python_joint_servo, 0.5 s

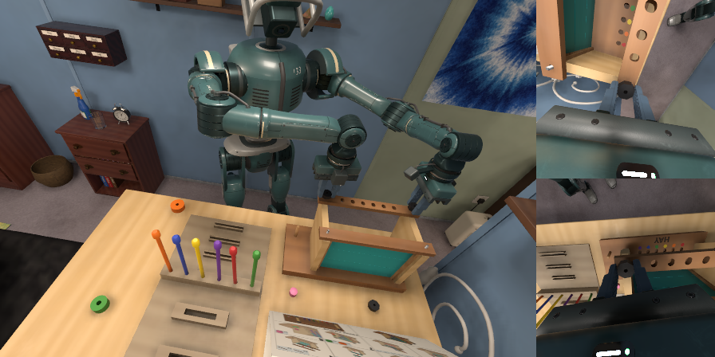R joints 100 8 -95 78 -78 88 -92, 477 22 222, -2 2 -100, 33 94 1, 27. L joints 80 27 -58 60 68 -108 91, 596 243 221, 1 0 -100, -90 43 0, 27. Torso joints 505. Base. Camera 845 -351 719, -65 32 -69, 36 93 9
right.servo_j([1.748, 0.148, -1.659, 1.363, -1.363, 1.538, -1.598])
right.gripper.move(0.027)
left.servo_j([1.396, 0.476, -1.018, 1.055, 1.178, -1.886, 1.596])
left.gripper.move(0.027)
torso.move(0.505)
base.move(0.000, 0.000, 0.000)

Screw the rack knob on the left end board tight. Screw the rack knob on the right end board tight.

right.servo_j([1.791, 0.140, -1.722, 1.359, -1.319, 1.491, -0.495])
right.gripper.move(0.001)
left.servo_j([1.439, 0.492, -1.114, 1.049, 1.255, -1.845, 0.500])
left.gripper.move(0.001)
